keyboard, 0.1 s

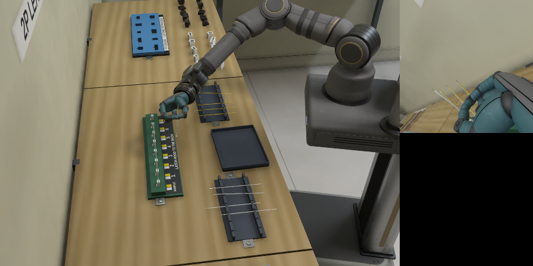R -60 718 943, 30 3 -95, -95 3 -30, 0, tips 15 34 90, 16 42 91, 5 37 55. Base. Camera 1647, 0 63 78, 100 0 0

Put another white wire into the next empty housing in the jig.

> a13 f1 s4 k2 e2
